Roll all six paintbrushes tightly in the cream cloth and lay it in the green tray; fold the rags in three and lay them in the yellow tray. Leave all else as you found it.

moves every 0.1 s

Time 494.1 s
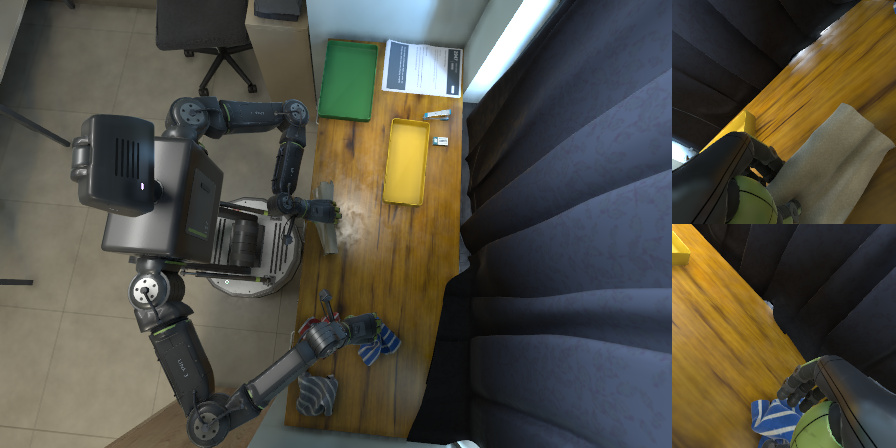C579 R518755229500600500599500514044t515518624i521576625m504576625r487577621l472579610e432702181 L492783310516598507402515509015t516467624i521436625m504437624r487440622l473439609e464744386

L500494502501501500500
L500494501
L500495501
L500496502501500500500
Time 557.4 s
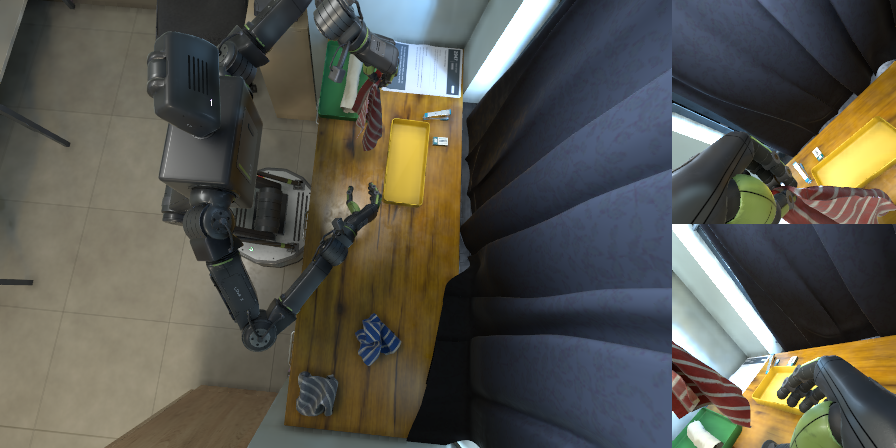C579 R520745327491535593599499510044t515517624i521577625m504576626r487577621l473580610e448736225 L526688379502599514401500516000t517454622i522444626m504447624r487451622l473449610e489672445

hold
hold
hold
hold
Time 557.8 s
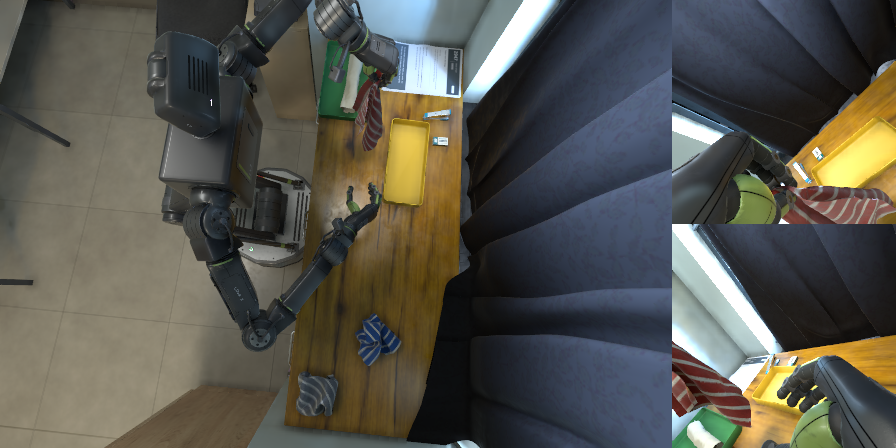C579 R520745327491535593599499510044t515517624i521577625m504576626r487577621l473580610e448736225 L526688379502599514401500516000t517454622i522444626m504447624r487451622l473449610e489672445

hold
hold
hold
hold
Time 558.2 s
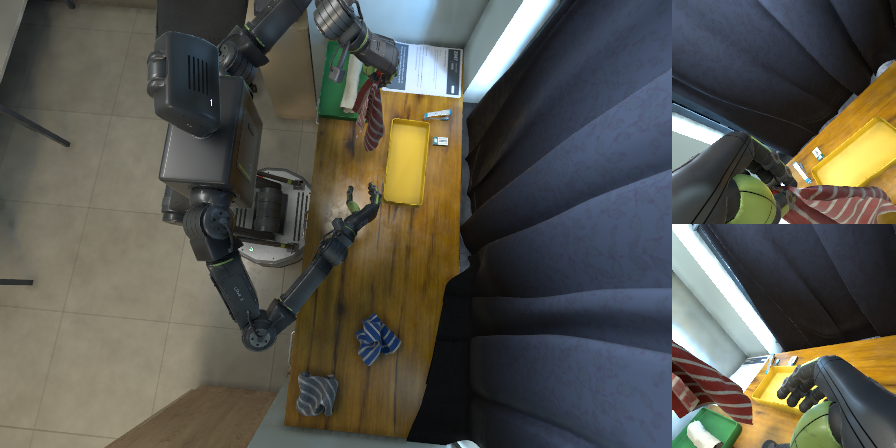C579 R520745327491535593599499510044t515517624i521577625m504576626r487577621l473580610e448736225 L526688379502599514401500516000t517454622i522444626m504447624r487451622l473449610e489672445

hold
hold
hold
hold
